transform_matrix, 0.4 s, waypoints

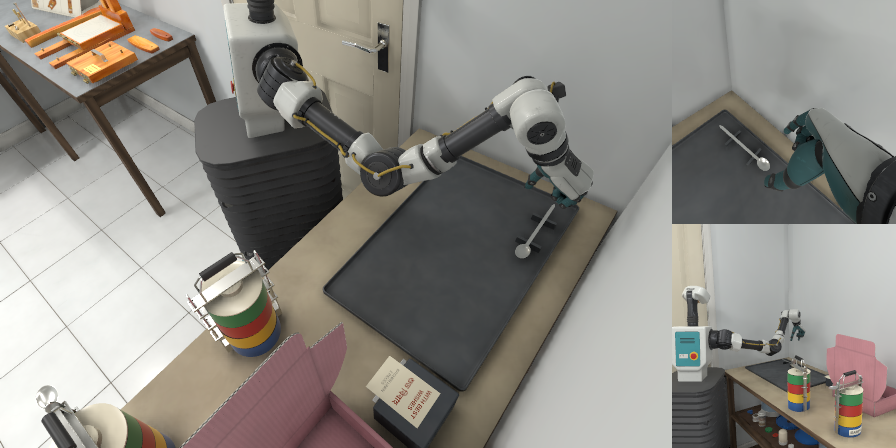R 521 -607 1008, 3 26 -96, 76 -63 -15, 50, tips 15 2 125, 15 91 126, 6 43 74, -10 40 66, -21 39 59. Base. Camera 11 -1073 1649, 8 63 -77, 97 -24 -9
matrix: 0.645 0.764 0.031 0.521 0.732 -0.628 0.264 -0.607 0.221 -0.147 -0.964 1.008; gripper: 0.050; thumb: 0.015 0.002 0.125; index: 0.015 0.091 0.126; middle: 0.006 0.043 0.074; ring: -0.010 0.040 0.066; little: -0.021 0.039 0.059
base: 0.000 0.000 0.000

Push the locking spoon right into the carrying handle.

matrix: 0.785 0.607 0.119 0.534 0.508 -0.743 0.436 -0.596 0.353 -0.282 -0.892 0.922; gripper: 0.029; thumb: 0.015 0.018 0.124; index: 0.015 0.076 0.126; ring: -0.010 0.040 0.067; little: -0.021 0.039 0.060
